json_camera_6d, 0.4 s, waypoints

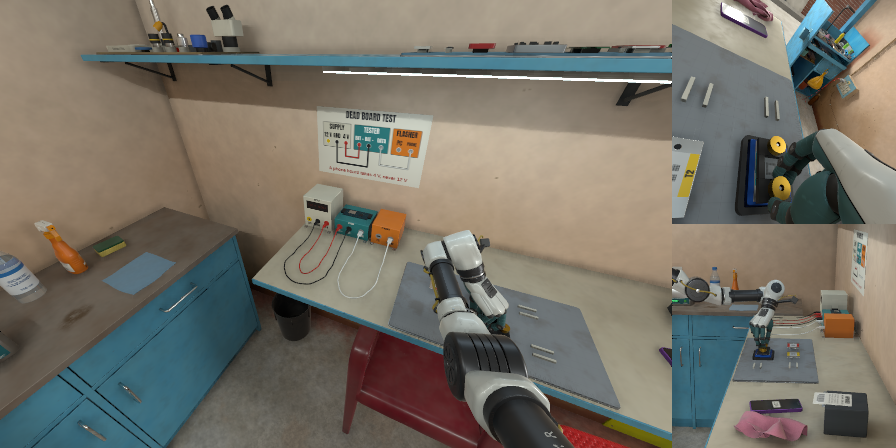R 395 257 692, 1 82 57, 63 44 -64, 18, tips 14 30 124, 24 63 125, 7 64 125, -10 42 56, -22 42 51. Base. Camera 653, 0 -82 -57
{"arm": {"position": [0.395, 0.257, 0.692], "rotation": [0.775, -0.364, 0.516, 0.632, 0.441, -0.638], "gripper": 0.018, "thumb": [0.014, 0.030, 0.124], "index": [0.024, 0.063, 0.125], "middle": [0.007, 0.064, 0.125], "ring": [-0.010, 0.042, 0.056], "little": [-0.022, 0.042, 0.051]}, "base": [0.000, 0.000, 0.000]}

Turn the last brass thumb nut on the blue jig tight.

{"arm": {"position": [0.395, 0.257, 0.690], "rotation": [0.795, -0.343, 0.501, 0.607, 0.447, -0.657], "gripper": 0.003, "thumb": [0.018, 0.043, 0.120], "index": [0.022, 0.057, 0.123], "middle": [0.006, 0.058, 0.123], "ring": [-0.010, 0.043, 0.056], "little": [-0.021, 0.042, 0.051]}, "base": [0.000, 0.000, 0.000]}
